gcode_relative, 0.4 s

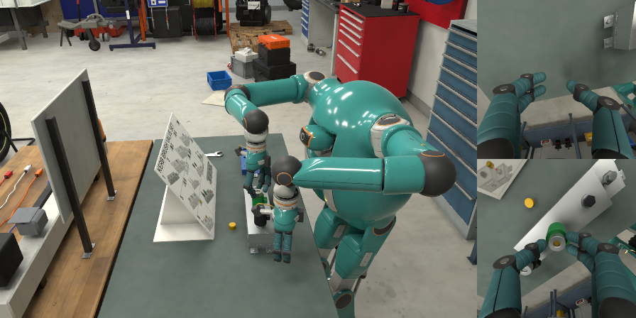R 393 97 134, -1 1 -100, -83 -55 0, 28, tips 0 -23 145, 12 22 146, -12 22 146. L 426 375 134, 0 0 -100, -55 -83 0, 31, tips 0 24 145, 12 -24 147, -12 -24 146. Base. Camera 755 1065 830, -26 -83 -49, -95 32 -4

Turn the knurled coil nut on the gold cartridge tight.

T1 G91 G1 X-1.1 Y-0.1 Z0.1 A0.0 B-0.6 C50.0 S28.4
T2 G91 G1 X0.0 Y0.0 Z0.0 A0.0 B0.0 C0.0 S30.8
